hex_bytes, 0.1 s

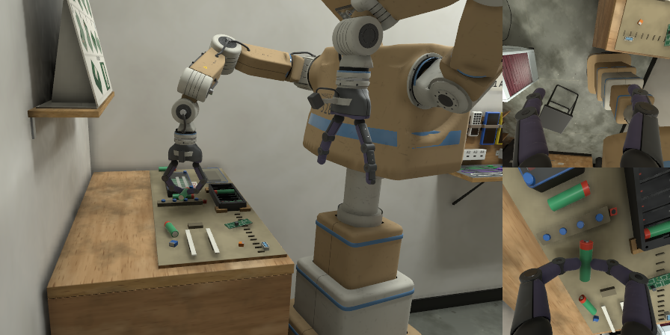R -171 357 1065, -1 100 2, 99 2 -12, 12, tips 0 -15 130, 0 13 131. L 185 180 739, 0 100 0, -42 0 91, 126, tips 0 75 146, 0 -74 147. Base. Camera 413, 1 25 97, 100 -4 0

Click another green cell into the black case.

86886F7EE80A7F864DFFF800800800800800800800800800800800800000800800800800800800800800800
